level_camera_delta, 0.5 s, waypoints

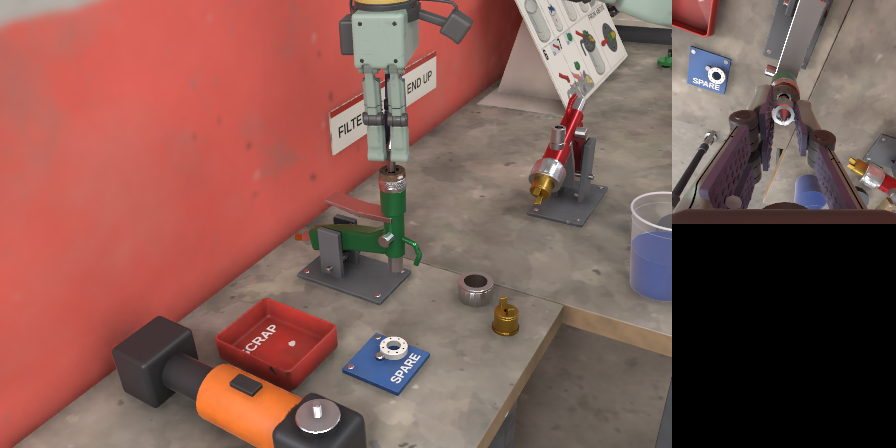R 39 294 682, 0 100 0, 28 0 96, 17. Camera 498, -4 50 86, 100 8 0

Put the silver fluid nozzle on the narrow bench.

R539502438500528500493
